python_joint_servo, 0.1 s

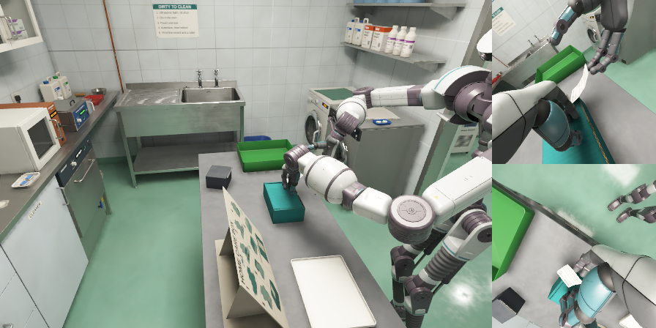R joints 71 54 -77 126 45 -72 -120, 631 -147 189, 90 25 -36, -35 -6 -93, 93, tips 21 1 153, 30 115 155, 5 114 155. L joints 68 26 -67 83 78 -64 -30, 708 -38 93, -1 4 -100, -23 97 4, 28, tips 22 -34 153, 30 -81 155, 6 -82 154. Torso joints 562. Base. Camera 823 1062 843, 7 -87 -50, -100 -9 1
right.servo_j([1.234, 0.944, -1.350, 2.203, 0.788, -1.260, -2.096])
right.gripper.move(0.093)
right.move_thumb(0.021, 0.001, 0.153)
right.move_index(0.030, 0.115, 0.155)
right.move_middle(0.005, 0.114, 0.155)
left.servo_j([1.180, 0.449, -1.162, 1.448, 1.363, -1.116, -0.516])
left.gripper.move(0.028)
left.move_thumb(0.022, -0.034, 0.153)
left.move_index(0.030, -0.081, 0.155)
left.move_middle(0.006, -0.082, 0.154)
torso.move(0.562)
base.move(0.000, 0.000, 0.000)

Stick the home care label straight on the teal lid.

right.servo_j([1.236, 0.945, -1.349, 2.206, 0.787, -1.261, -2.095])
right.move_thumb(0.021, 0.002, 0.153)
right.move_middle(0.006, 0.114, 0.154)
left.servo_j([1.202, 0.454, -1.155, 1.462, 1.368, -1.147, -0.501])
left.gripper.move(0.037)
left.move_thumb(0.022, -0.030, 0.153)
left.move_index(0.030, -0.090, 0.155)
left.move_middle(0.006, -0.090, 0.155)
